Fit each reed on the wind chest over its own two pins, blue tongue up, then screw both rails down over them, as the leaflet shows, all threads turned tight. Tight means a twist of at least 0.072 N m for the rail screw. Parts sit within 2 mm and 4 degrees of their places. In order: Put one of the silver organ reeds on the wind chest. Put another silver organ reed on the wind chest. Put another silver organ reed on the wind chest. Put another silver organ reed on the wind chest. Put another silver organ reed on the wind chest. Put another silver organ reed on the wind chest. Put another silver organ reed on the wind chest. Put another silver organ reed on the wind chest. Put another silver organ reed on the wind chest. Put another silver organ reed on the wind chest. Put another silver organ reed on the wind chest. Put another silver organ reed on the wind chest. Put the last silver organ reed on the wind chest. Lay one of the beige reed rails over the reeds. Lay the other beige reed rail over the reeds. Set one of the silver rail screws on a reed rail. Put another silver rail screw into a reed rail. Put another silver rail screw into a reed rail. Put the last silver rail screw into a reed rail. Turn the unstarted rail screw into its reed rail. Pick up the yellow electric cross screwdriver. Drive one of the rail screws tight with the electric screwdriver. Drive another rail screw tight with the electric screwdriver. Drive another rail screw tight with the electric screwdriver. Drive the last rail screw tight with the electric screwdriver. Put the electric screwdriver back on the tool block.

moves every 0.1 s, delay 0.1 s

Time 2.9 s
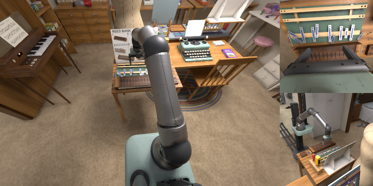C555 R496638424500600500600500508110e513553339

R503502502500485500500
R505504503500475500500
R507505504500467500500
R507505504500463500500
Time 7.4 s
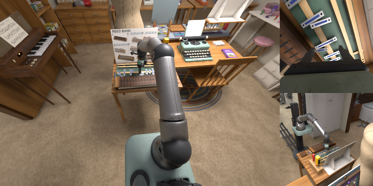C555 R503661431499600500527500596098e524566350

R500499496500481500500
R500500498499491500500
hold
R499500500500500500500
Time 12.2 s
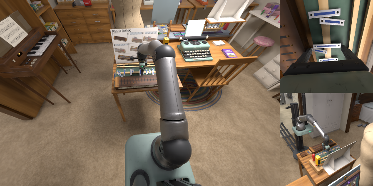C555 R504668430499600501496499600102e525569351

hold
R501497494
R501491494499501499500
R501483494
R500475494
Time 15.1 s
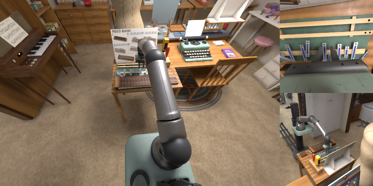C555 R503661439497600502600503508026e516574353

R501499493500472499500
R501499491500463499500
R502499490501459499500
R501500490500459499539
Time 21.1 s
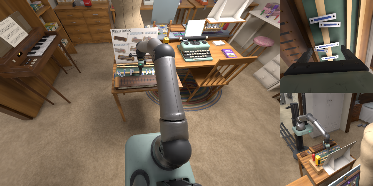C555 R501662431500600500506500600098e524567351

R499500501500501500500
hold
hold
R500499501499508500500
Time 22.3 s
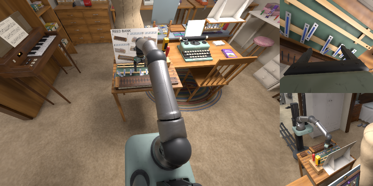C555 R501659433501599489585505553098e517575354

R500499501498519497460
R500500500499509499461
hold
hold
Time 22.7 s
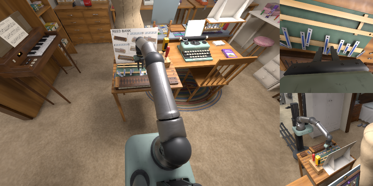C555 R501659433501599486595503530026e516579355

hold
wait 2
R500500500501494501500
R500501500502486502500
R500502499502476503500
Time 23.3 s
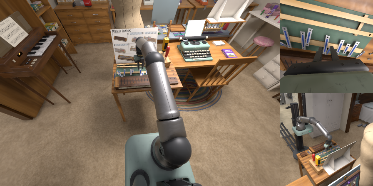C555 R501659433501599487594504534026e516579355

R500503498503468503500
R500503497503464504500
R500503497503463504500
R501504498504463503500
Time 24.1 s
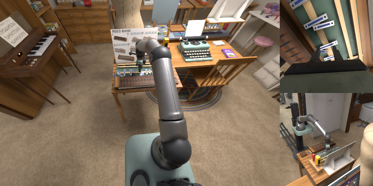C555 R501662432500600497521503598056e522570352

R499504499502485501533
R500508500501493500500
R500511500
R500510500
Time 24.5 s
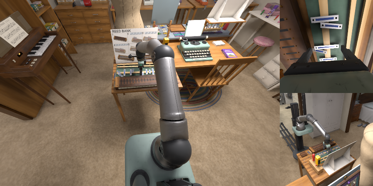C555 R501664431500600500495500600099e524569352

R500506500500500500483
R500503500
hold
R500501500
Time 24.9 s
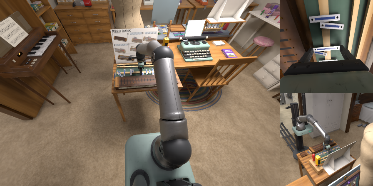C555 R501667431500600500495500600091e524570352

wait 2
R499490499
R496478497
R485467487
R472466476499499500500
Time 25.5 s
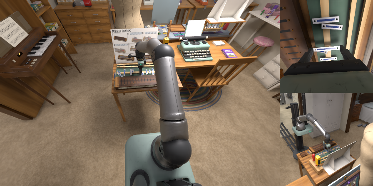C555 R500661430500600500495500600091e524567351

R460477467
R455492462500499500500e477476479
R453502460500498500500
R453506460
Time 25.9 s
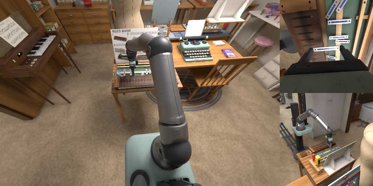C555 R482653415500600500493500600091e517555342

R455510462499499500500
R459510465
R470510474500499500500
R481509484
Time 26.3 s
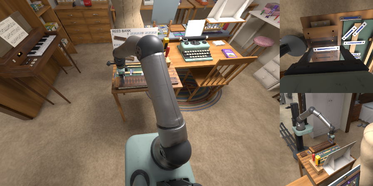C555 R463657399500600500491500600091e507551336

R491505493
hold
hold
R500502501
R500504501500499500500
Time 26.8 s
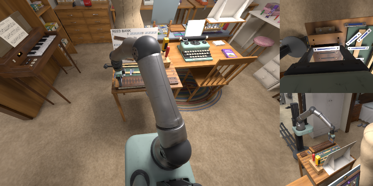C555 R460659396500600500491500600091e504551335

R500505500
R500505500
hold
hold
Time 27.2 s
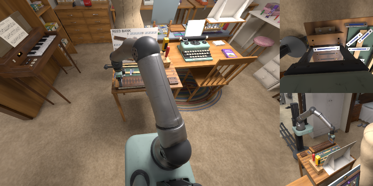C555 R460661397500600500490500600091e504552336

R500500500
hold
R500500500500500500510
R500500500500500500507
hold
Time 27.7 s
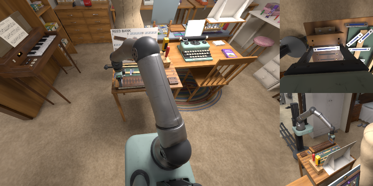C555 R460661397500600500490500600101e504552336

hold
R500499500
R500492501
R501485505
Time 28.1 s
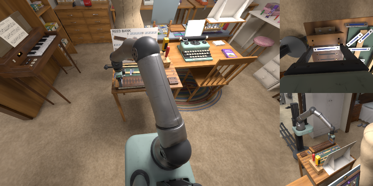C555 R460661397500600500490500600098e504552336

R502486523500501500500
R504492543500502500503
R505497553500503500500
R506498554500503501500
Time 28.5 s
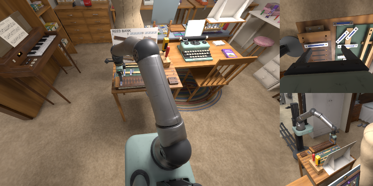C555 R461655410500600500492500600101e505556339

R505503549500502501500
R504508542500502501500
R502513525
R501515509
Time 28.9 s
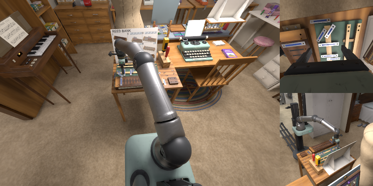C555 R463657429499600499496501600101e503576350

R500509501
hold
hold
hold
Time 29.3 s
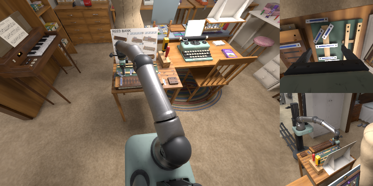C555 R463661430499600499496501600101e503580352

R500505500
R500509500500500499500
R500513500
R500514500
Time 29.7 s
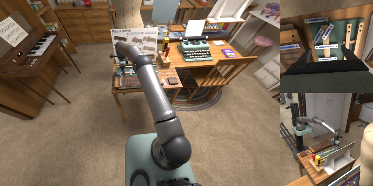C555 R463664430500600499496501600101e502582352

R500511500
R500506500
R500502500
hold
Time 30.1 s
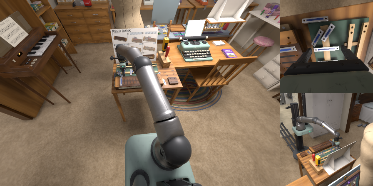C555 R463667430500600499496501600101e502583353

R500500500500500500477
hold
hold
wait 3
R500491499
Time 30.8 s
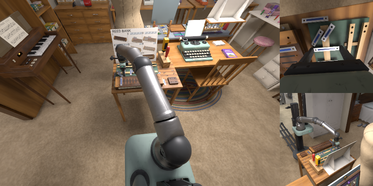C555 R463667430500600499496501600087e502584353

R500481496
R502473483501499500500
R503471469
R504477456500498500500
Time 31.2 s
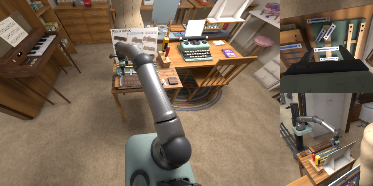C555 R463661427500600500495500600087e503575350

R505490449
R505500449499498499500
R504506454499498499500
R502511469499498500500
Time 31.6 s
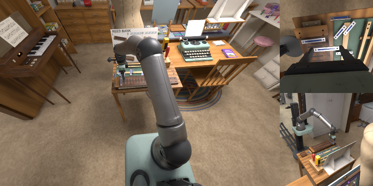C555 R465655406500600501493499600087e507553338

R501511484
R500508494
hold
hold
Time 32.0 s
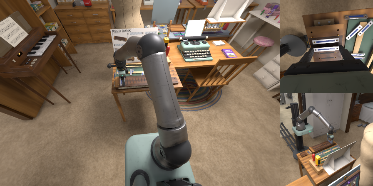C555 R466659397500600500491500600087e508550335

hold
R501502500
R501505500
R500506501
R499505501
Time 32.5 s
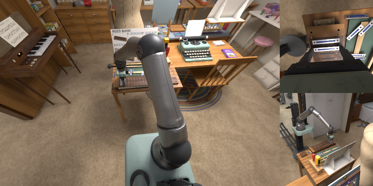C555 R466660397500600500491500600087e508550336

hold
hold
hold
R500500500500500500510
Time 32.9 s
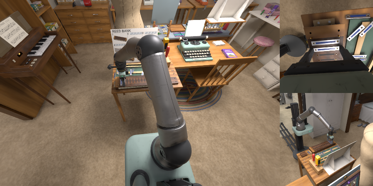C555 R466661397500600500491500600087e507551336

R500500500500500500507
hold
hold
R501497500
R503490501
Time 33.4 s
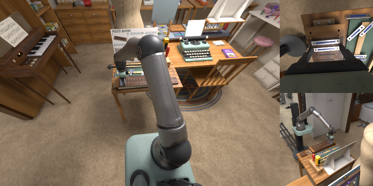C555 R466661397500600500491500600094e507551336

R517487509
R541491523500501500503
R556496532
R557499532500501500500
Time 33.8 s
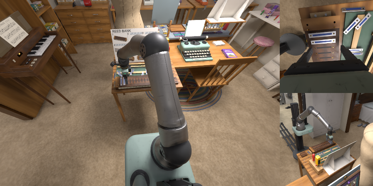C555 R475657402500600500492500600097e513549336

R554501530
R554501531500501500500
R554501531500502500500
R553502530
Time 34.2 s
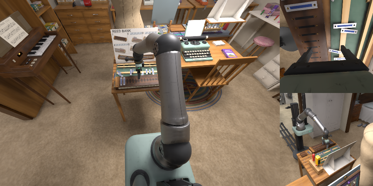C555 R499657416500600500493500600097e525553342

R552503529500501500500
R551504528
R542506523501501500500
R528508516
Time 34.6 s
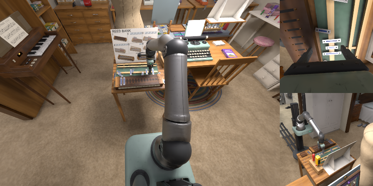C555 R522658428500600499495501600097e536561348

R514507509
R506503503500501499500
hold
R499500500
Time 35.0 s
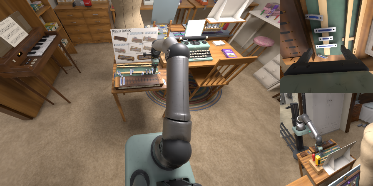C555 R531661433500600500496500600097e539566350

hold
hold
R500504500500500500494
R500509500
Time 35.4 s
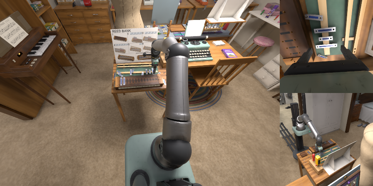C555 R530661433500600500496500600097e539566350

R500513500
R500514500
R500511500
R500506500
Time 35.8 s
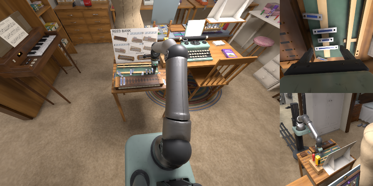C555 R530666433500600500496500600091e539568352

hold
hold
R500500500500500500483
hold
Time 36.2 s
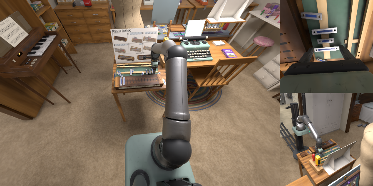C555 R530667433500600500496500600091e539569352

hold
hold
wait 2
R499488499
R496476497
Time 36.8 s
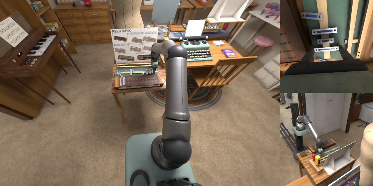C555 R530667433500600500496500600084e539569352

R483467489500499500500
R468467481
R456476473500499500500
R450490469
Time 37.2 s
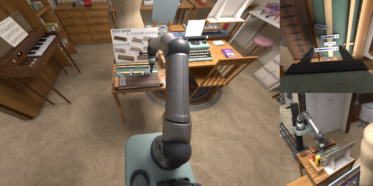C555 R521653427500600500495500600084e536559347

R447500468499499500500
R446504468499498500500
R447507468
R447507467500499500500
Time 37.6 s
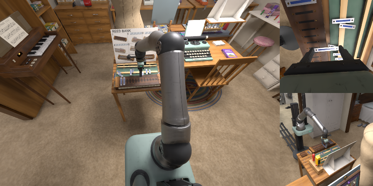C555 R494654411500600500493500600084e523550339

R449507469500499500500e472493488
R453508471500499500500
R465509479
R479509487500499501500
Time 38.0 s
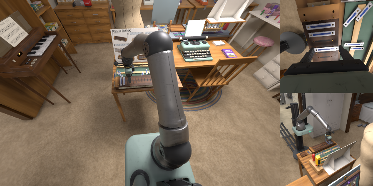C555 R476657400501600500492500600084e514548335

R491506494
hold
hold
R500500500
hold
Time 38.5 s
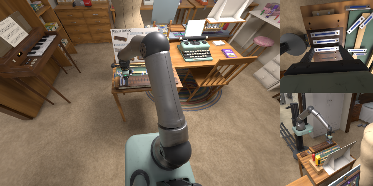C555 R472659398500600500491500600084e511548335

R500502500500500499500
R500504500
R499505500
R500505501
hold
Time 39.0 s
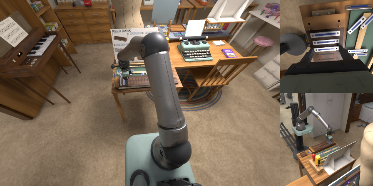C555 R472660398501600500491500600084e510549335

hold
hold
R500500500500500500510
R500500499500500500507
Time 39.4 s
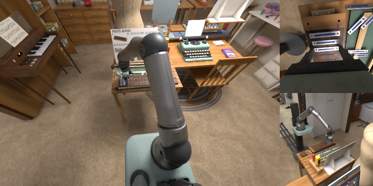C555 R472661398500600500491500600084e510549336

hold
R500500500
R500499501
R501490503
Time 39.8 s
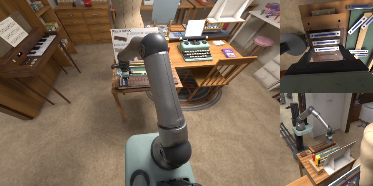C555 R472661398500600500491500600091e510549336

R502481510
R506482534500501500503
R509490557500503500500
R512501564500503500500
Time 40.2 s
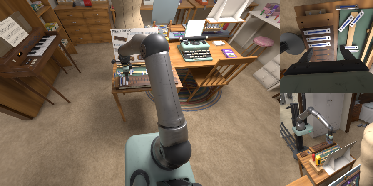C555 R474655408501600500492500600094e512551337

R511509559500502501500
R507516541
R504518522501501500500
R502511508
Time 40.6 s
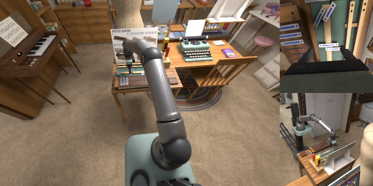C555 R478659429500600499495501600094e511570350

R501504503
hold
hold
R500504500
R500509500
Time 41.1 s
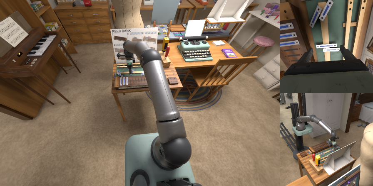C555 R478661431500600500496500600094e511573351

R500513500
R500514500
R500511500
R499506500
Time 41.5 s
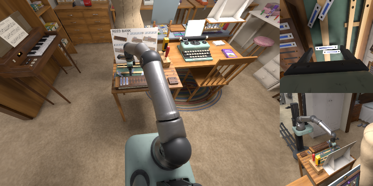C555 R478666431500600500496500600094e511576352

R499502500
R500501500
R500500500500500500477
hold
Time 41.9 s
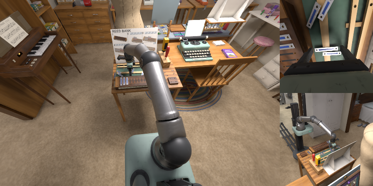C555 R478667431500600500496500600094e511577353

R500500500
hold
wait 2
R500490499
R500480497
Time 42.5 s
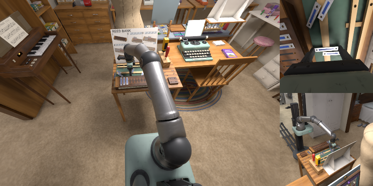C555 R478667431500600500496500600080e511576352

R500469487
R501465475500499500500
R501476460500498500500
R501495449499498500500
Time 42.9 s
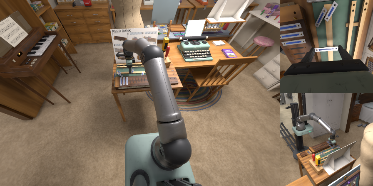C555 R478654423500600501495499600080e513559344

R500507448499498500500
R500510453499498500500
R500512467
R500510481499499500500
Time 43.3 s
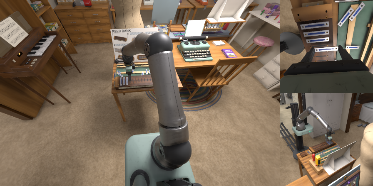C555 R478656404500600500492500600080e515549336

R501506492
R500502497
hold
hold
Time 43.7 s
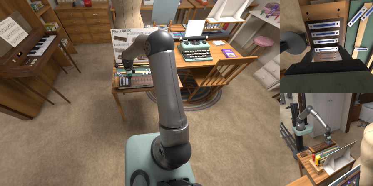C555 R478659398500600500491500600080e515547335

R500502501501500499500
R500504501
R500506500
R500505500
